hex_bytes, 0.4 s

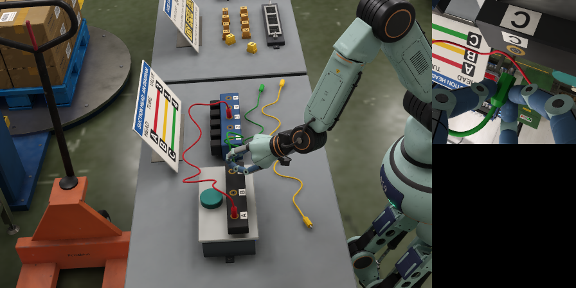R -31 1112 1192, -78 54 31, -40 -4 -92, 11, tips 0 -17 148, 7 10 147, -6 10 147. Base. Camera 1266, -5 66 75, 100 7 0

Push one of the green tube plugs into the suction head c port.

8A97D58798277F17C4FFF800800800800800800800800800800800800
